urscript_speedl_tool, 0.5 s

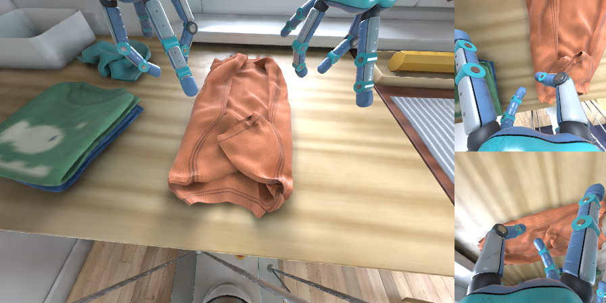R 134 136 248, -6 100 0, -94 -5 -33, 23, tips 0 -18 123, 93 0 111, 0 18 123, -96 0 108. L -87 125 239, 7 100 -1, 87 -5 50, 25, tips 0 19 123, 96 0 108, 0 -19 123, -96 0 109. Base. Head 0 56. Camera 239, 0 83 56, 100 0 0

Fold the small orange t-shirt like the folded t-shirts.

speedl(in_tool([-0.069, 0.002, 0.066, 0.05, 0.03, 0.56]), a=5) # right
rq_move(214) # right
set_thumb([0.000, 0.002, 0.000]) # right
set_index([0.000, 0.000, 0.000]) # right
set_middle([0.000, -0.002, 0.000]) # right
set_ring([0.000, 0.000, 0.000]) # right
speedl(in_tool([0.000, 0.000, 0.000, 0.00, 0.00, 0.00]), a=5) # left
rq_move(204) # left
set_thumb([0.000, 0.000, 0.000]) # left
set_index([0.000, 0.000, 0.000]) # left
set_middle([0.000, 0.000, 0.000]) # left
set_ring([0.000, 0.000, 0.000]) # left
set_base([0.000, 0.000, 0.000])
set_head([0.00, 0.00])
